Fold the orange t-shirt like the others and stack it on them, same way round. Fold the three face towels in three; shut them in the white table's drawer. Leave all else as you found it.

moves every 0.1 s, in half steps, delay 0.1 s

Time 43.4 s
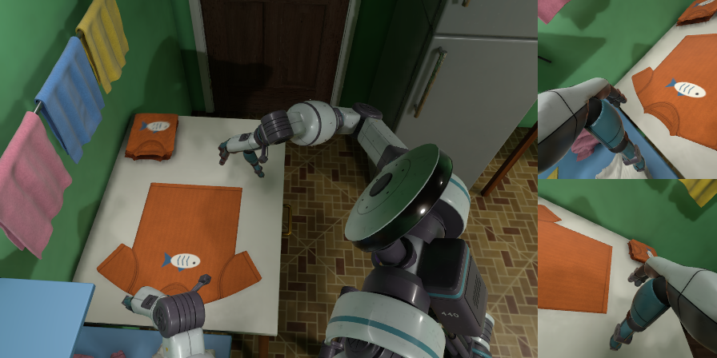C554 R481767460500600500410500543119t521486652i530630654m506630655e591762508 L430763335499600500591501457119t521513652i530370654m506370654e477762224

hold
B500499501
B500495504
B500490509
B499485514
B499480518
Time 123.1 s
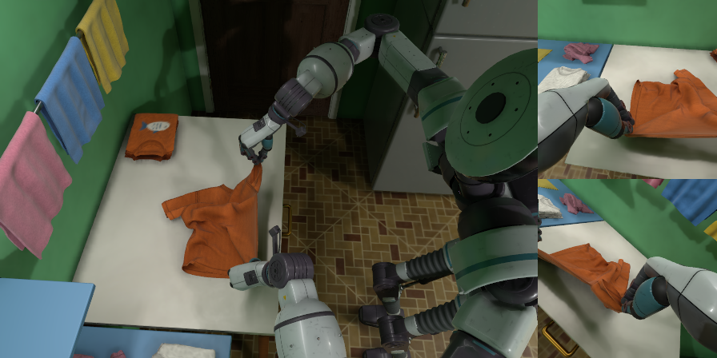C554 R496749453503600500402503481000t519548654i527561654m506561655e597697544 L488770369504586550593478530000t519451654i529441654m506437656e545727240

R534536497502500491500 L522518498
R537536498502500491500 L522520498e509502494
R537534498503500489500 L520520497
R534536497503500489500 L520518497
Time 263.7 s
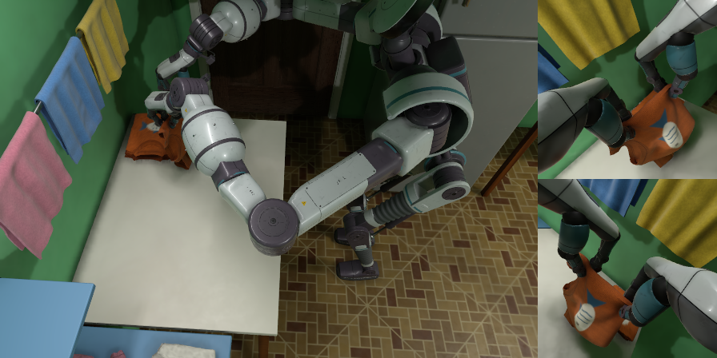C554 R423736513490599489403488478002t522537653i528560654m505560654e522707615 L419734483491599512592513463001t522462653i529440654m507441654e504704367

R457512532498502507500 L456512530502500508500
R457512532500502506500 L457512532502500506500
R457516534500500506500 L459514532502500506500
R461522533500500506500 L461520531502500506500
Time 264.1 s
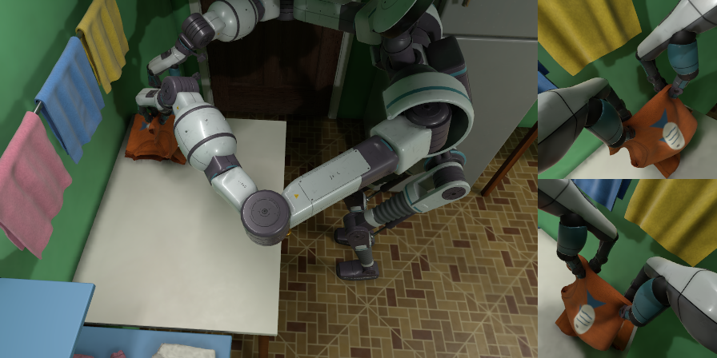C554 R412739520485598488404483478002t521537653i528560654m505560654e523709616 L408737491488598514591517463001t522462653i529440654m507441654e499707377

R463526533 L463526531502498506500e486512533
R467532530499502504500 L467534530e488514532
R470536527 L470538527503500503500e489518530
R472540526499500504500 L471542524e493518527
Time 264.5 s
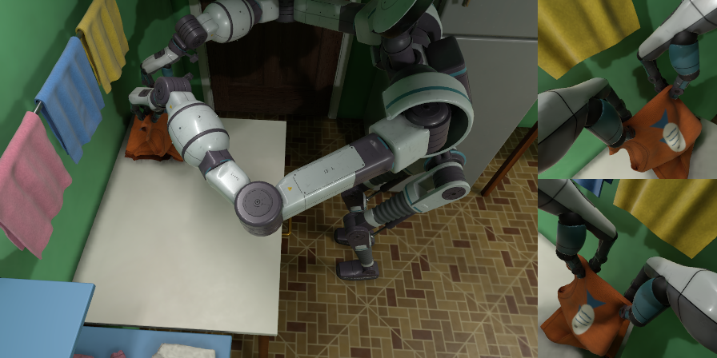C554 R404745527483598488404480479002t521537653i528560654m505560654e524712616 L401742497485598515591519464001t522462653i529440654m507441654e496710384

R471542524 L473542524501500504500e493522529
R469540525499500504500 L471540522e494522531
R469542523 L471542522501498504500e494522531
R468540521 L468540519
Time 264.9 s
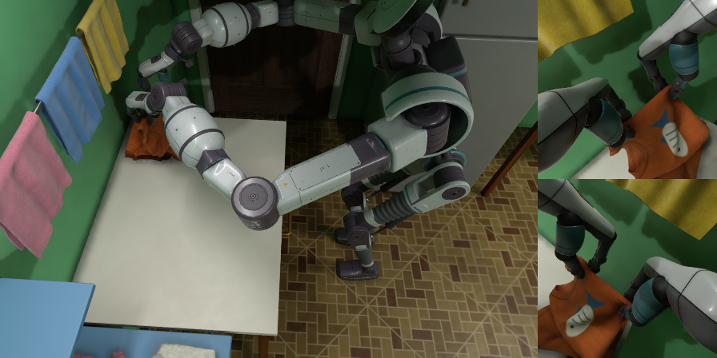C554 R398753532481597487405478479002t521537653i528560654m505560654e524716615 L394751502484597515591521464001t522462653i529440654m507441654e494714391

R470540518499500502500 L470542518501500504500
R469538516 L469540516
R473536515 L473538514
R478528512 L478528510
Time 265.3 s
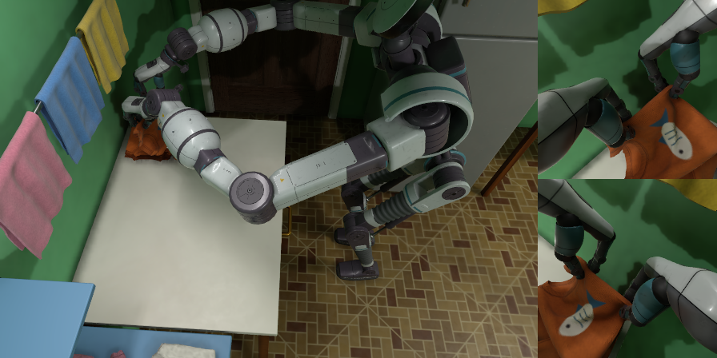C554 R391762535480597487405478479002t522537653i528560654m505560654e522718612 L388760506482597516590522464001t522462653i529440654m507441654e493718398

R484522509501502502500 L485522506
R492512502 L493512504
hold
hold
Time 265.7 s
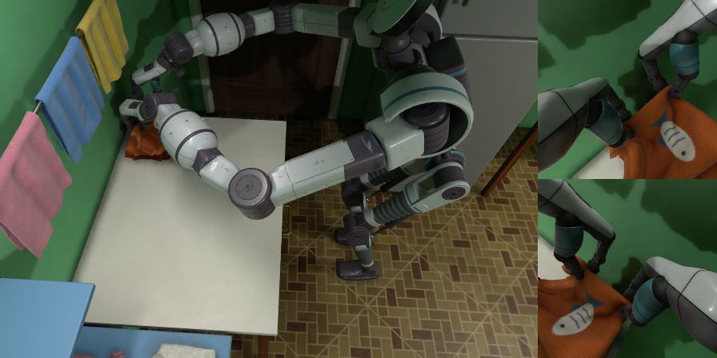C554 R389766537480597487405477479002t521537653i528560654m505560654e522720611 L385764507482597516590523464001t522462653i529440654m507441654e492719400

L502498499501500502500
hold
L500500500
hold
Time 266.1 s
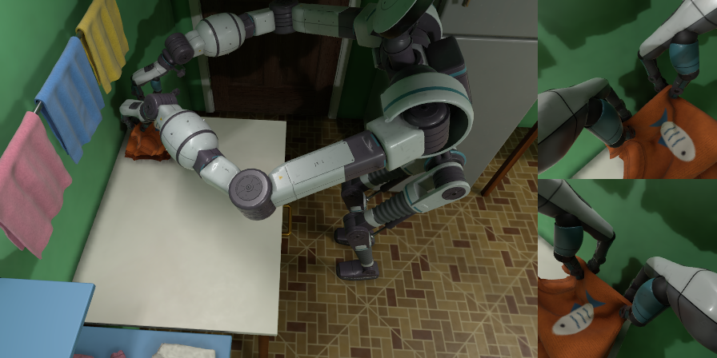C554 R389766537479597487405477479002t521537653i528560654m505560654e522720611 L385764507481597516590524464001t522462653i529440654m507441654e493719400

hold
R498500501 L498500501
R497504503 L496504501
R495506503 L495508503502500499500
R493510504 L493510504
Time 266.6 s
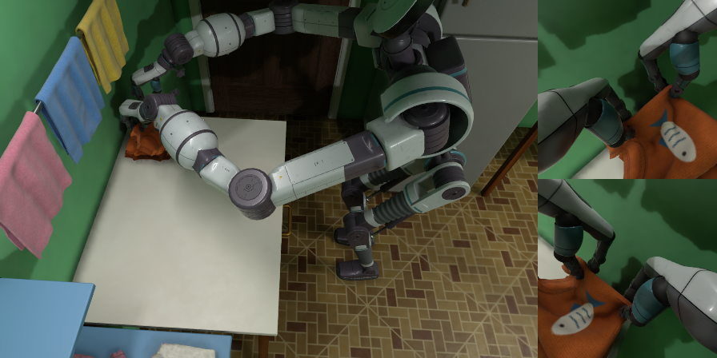C554 R388766537479597487405477479002t521537653i528560654m505560654e522720610 L385764507481597516590524464001t522462653i529440654m507441654e492720400

R492508502499500502500 L493508504
R493510504 L492508502
R493508504 L495508503
R495508503 L495510503
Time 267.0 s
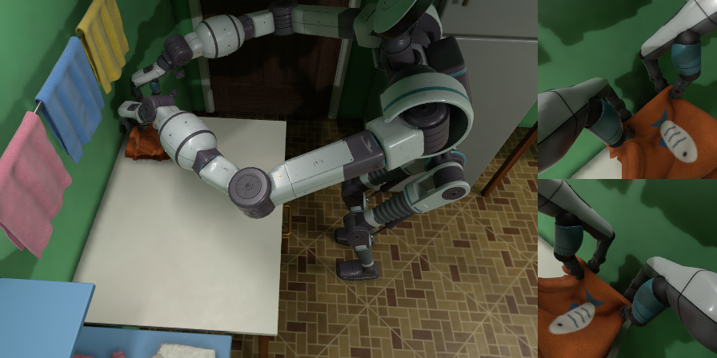C554 R387768538478597486405476480002t521537653i528560654m505560654e522721610 L383766508481597517590523464001t522462653i529440654m507441654e492720402

R494508502 L495510503
R495510503 L494510502501498502500
R493510504 L494510502e499498504
R495510503501500502500 L494510502
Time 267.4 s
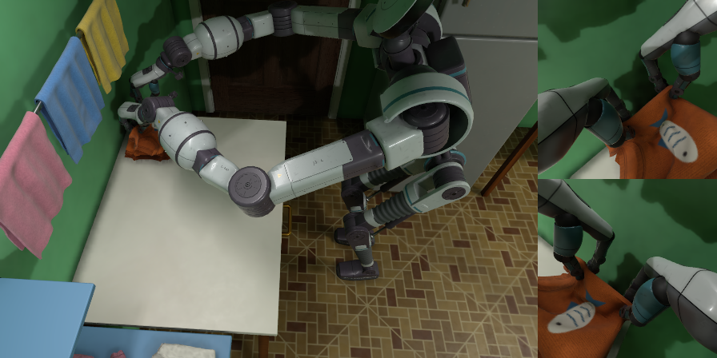C554 R385771539479597486405476480002t521537653i528560654m505560654e521721609 L382768509481597517590524465001t522462653i529440654m507441654e492721403

R494510502 L493508504
R494512502 L495510503
R494510502 L494510502
R495510503 L494510502
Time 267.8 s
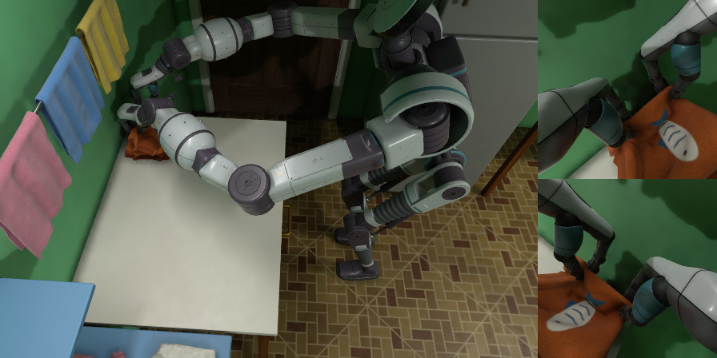C554 R384772539478597487405475479002t522537653i528560654m505560654e521722608 L381770509481597517590524465001t522462653i529439654m507441654e492721405

R495510503499500502500 L495510503502500501500
R495510503 L497512503
R495512503 L496512501
R495510503 L495510503
